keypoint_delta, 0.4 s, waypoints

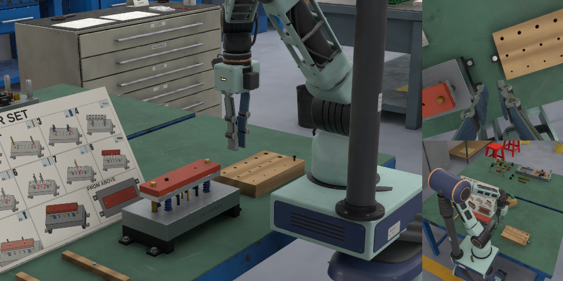R 54 513 1543, 0 100 -1, 67 0 74, 19. Base. Camera 1484, 0 32 95, 100 1 0

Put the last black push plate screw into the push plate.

R605529622503500500501499502 B500500500
